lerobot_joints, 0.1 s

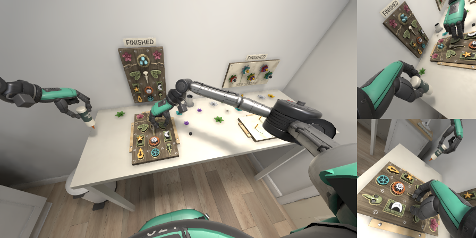R joints 70 34 -73 88 92 -61 -38, 495 -20 69, 0 1 -100, 12 99 1, 21, tips 15 28 125, 24 65 126, 6 65 125, -10 40 66, -22 39 59. L joints 54 67 -43 97 90 -59 -20, 542 287 162, 9 -7 -99, -75 65 -11, 28, tips 16 -25 124, 23 -68 125, 6 -68 125, -10 -43 55, -22 -42 51. Torso joints 301. Base. Head -12 42. Camera 112 -17 498, 68 -15 -72, -21 -98 1
{"right_j1.pos": 69.7, "right_j2.pos": 34.5, "right_j3.pos": -73.3, "right_j4.pos": 88.3, "right_j5.pos": 92.2, "right_j6.pos": -60.7, "right_j7.pos": -37.9, "right_grip.pos": 22, "right_thumb_x.pos": 15.1, "right_thumb_y.pos": 28.5, "right_thumb_z.pos": 124.6, "right_index_x.pos": 23.9, "right_index_y.pos": 65.1, "right_index_z.pos": 125.8, "right_middle_x.pos": 5.9, "right_middle_y.pos": 64.7, "right_middle_z.pos": 125.3, "right_ring_x.pos": -9.8, "right_ring_y.pos": 39.9, "right_ring_z.pos": 65.9, "right_little_x.pos": -21.5, "right_little_y.pos": 39.0, "right_little_z.pos": 59.2, "left_j1.pos": 53.9, "left_j2.pos": 66.5, "left_j3.pos": -43.4, "left_j4.pos": 97.1, "left_j5.pos": 90.2, "left_j6.pos": -59.0, "left_j7.pos": -20.2, "left_grip.pos": 29, "left_thumb_x.pos": 15.6, "left_thumb_y.pos": -25.2, "left_thumb_z.pos": 124.4, "left_index_x.pos": 23.3, "left_index_y.pos": -67.7, "left_index_z.pos": 125.1, "left_middle_x.pos": 5.8, "left_middle_y.pos": -67.9, "left_middle_z.pos": 124.9, "left_ring_x.pos": -9.9, "left_ring_y.pos": -43.0, "left_ring_z.pos": 55.5, "left_little_x.pos": -21.7, "left_little_y.pos": -41.7, "left_little_z.pos": 51.0, "t1.pos": 301.0, "forward.pos": 0.0, "left.pos": 0.0, "turn_left.pos": 0.0, "pan.pos": -12.0, "tilt.pos": 42.1}

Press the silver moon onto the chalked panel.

{"right_j1.pos": 67.3, "right_j2.pos": 39.1, "right_j3.pos": -73.0, "right_j4.pos": 95.3, "right_j5.pos": 92.8, "right_j6.pos": -61.1, "right_j7.pos": -39.1, "right_grip.pos": 23, "right_thumb_x.pos": 15.0, "right_thumb_y.pos": 28.6, "right_thumb_z.pos": 124.6, "right_index_x.pos": 23.9, "right_index_y.pos": 65.4, "right_index_z.pos": 125.1, "right_middle_x.pos": 5.8, "right_middle_y.pos": 65.3, "right_middle_z.pos": 125.3, "right_ring_x.pos": -9.9, "right_ring_y.pos": 40.2, "right_ring_z.pos": 65.6, "right_little_x.pos": -21.1, "right_little_y.pos": 39.1, "right_little_z.pos": 58.7, "left_j1.pos": 53.9, "left_j2.pos": 66.5, "left_j3.pos": -43.4, "left_j4.pos": 97.1, "left_j5.pos": 90.1, "left_j6.pos": -59.0, "left_j7.pos": -20.2, "left_grip.pos": 13, "left_thumb_x.pos": 16.3, "left_thumb_y.pos": -34.1, "left_thumb_z.pos": 122.3, "left_index_x.pos": 22.6, "left_index_y.pos": -64.0, "left_index_z.pos": 124.2, "left_middle_x.pos": 5.9, "left_middle_y.pos": -64.1, "left_middle_z.pos": 124.2, "left_ring_x.pos": -10.0, "left_ring_y.pos": -43.2, "left_ring_z.pos": 55.1, "left_little_x.pos": -21.1, "left_little_y.pos": -40.8, "left_little_z.pos": 51.8, "t1.pos": 300.9, "forward.pos": -0.1, "left.pos": 0.1, "turn_left.pos": 0.0, "pan.pos": -12.0, "tilt.pos": 42.0}
